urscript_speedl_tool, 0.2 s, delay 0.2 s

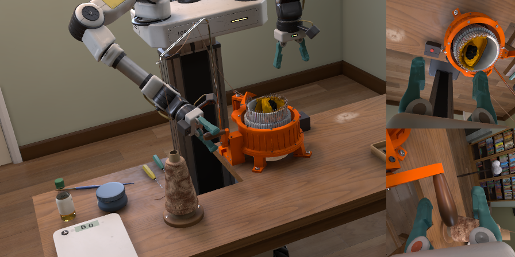R -36 715 1336, 61 40 -68, 15 -91 -39, 59. L 200 567 1464, 0 100 0, -94 0 -35, 72. Camera 835, -6 45 89, 99 12 0

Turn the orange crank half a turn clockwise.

speedl(in_tool([0.001, 0.017, -0.164, 0.00, 0.00, 0.00]), a=5) # right
rq_move(1) # right
speedl(in_tool([0.000, 0.000, 0.000, 0.00, 0.00, 0.00]), a=5) # left
rq_move(0) # left
